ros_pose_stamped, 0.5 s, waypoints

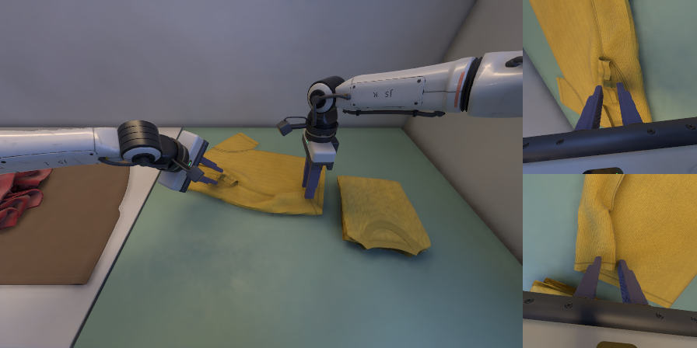R 529 -107 829, -9 0 -100, 99 5 -9, 33. L 558 160 839, 51 -26 -82, -73 37 -57, 27. Base. Head 3 45. Camera 151 4 1261, 71 4 -71, 5 -100 0
right_pose: {position: {x: 0.5291, y: -0.1066, z: 0.8294}, orientation: {x: -0.688, y: -0.724, z: 0.032, w: 0.031}}
right_gripper: {position: 0.0327}
left_pose: {position: {x: 0.5582, y: 0.1604, z: 0.8390}, orientation: {x: -0.501, y: 0.811, z: -0.257, w: 0.158}}
left_gripper: {position: 0.0271}
base: {forward: 0.0000, left: 0.0000, turn_left: 0.000}
head: {pan: 0.052, tilt: 0.787}

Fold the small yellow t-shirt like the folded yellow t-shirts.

right_pose: {position: {x: 0.5296, y: -0.1076, z: 0.8191}, orientation: {x: -0.688, y: -0.725, z: 0.031, w: 0.030}}
left_pose: {position: {x: 0.5665, y: 0.1545, z: 0.8366}, orientation: {x: -0.501, y: 0.812, z: -0.257, w: 0.156}}
head: {pan: 0.053, tilt: 0.788}
